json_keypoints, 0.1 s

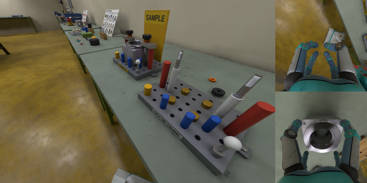R 299 -468 899, -2 1 -100, -65 76 2, 122, tips 0 -68 123, 68 0 124, 0 67 123, -67 0 123. L 314 444 1109, 0 0 -100, 88 -47 0, 24, tips 0 19 123, 19 0 123, 0 -19 123, -19 0 124. Base. Camera 157 26 1032, 71 23 -66, 31 -95 0
{"right": {"points": [302.1, -469.5, 1019.2, 345.2, -522.0, 897.5, 253.3, -413.9, 901.0], "thumb": [0.0, -67.8, 123.4], "index": [67.6, 0.0, 123.7], "middle": [0.0, 67.5, 123.2], "ring": [-67.4, 0.0, 123.1]}, "left": {"points": [313.0, 443.4, 1229.4, 333.1, 433.2, 1109.5, 294.1, 453.8, 1109.3], "thumb": [0.0, 18.9, 122.8], "index": [18.9, 0.0, 123.4], "middle": [0.0, -18.7, 122.9], "ring": [-19.3, 0.0, 123.5]}, "base": [0.0, 0.0, 0.000]}

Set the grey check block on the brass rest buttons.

{"right": {"points": [300.2, -469.0, 1014.0, 343.6, -521.8, 892.5, 251.6, -413.5, 895.6], "thumb": [0.0, -67.1, 123.3], "index": [67.9, 0.0, 123.5], "middle": [0.0, 68.1, 123.6], "ring": [-67.5, 0.0, 123.5]}, "left": {"points": [312.0, 443.8, 1229.5, 332.4, 433.4, 1109.6, 292.9, 454.4, 1109.5], "thumb": [0.0, 19.0, 122.8], "index": [19.1, 0.0, 123.4], "middle": [0.0, -18.8, 122.9], "ring": [-19.4, 0.0, 123.5]}, "base": [0.0, 0.0, 0.001]}
